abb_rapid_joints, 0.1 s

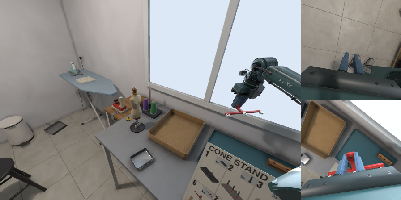R joints 73 78 -58 71 -99 93 3, 450 -604 1120, 18 -4 -98, -21 -98 0, 21. L joints -20 12 2 32 -90 12 -55, 61 353 487, 22 -1 -98, 49 -86 12, 15. Torso joints 497. Base. Camera 114 -31 1449, 81 -28 -51, -33 -95 0
T_ROB_R: MoveAbsJ [72.5,78.4,-57.6,71.2,-98.9,92.9,2.9], vmax, fine, tool0;
T_ROB_R: g_MoveTo 20.9;
T_ROB_L: MoveAbsJ [-19.6,12.2,2.0,32.3,-89.6,12.0,-55.3], vmax, fine, tool0;
T_ROB_L: g_MoveTo 15.0;
Set_torso [497.4];
Set_base [0.0,0.0,0.0];

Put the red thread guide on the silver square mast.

T_ROB_R: MoveAbsJ [72.5,78.7,-57.6,71.4,-98.7,92.8,2.9], vmax, fine, tool0;
T_ROB_R: g_MoveTo 15.1;
T_ROB_L: MoveAbsJ [-19.7,12.2,2.0,32.4,-89.5,12.0,-55.3], vmax, fine, tool0;
Set_base [46.5,28.4,3.6];
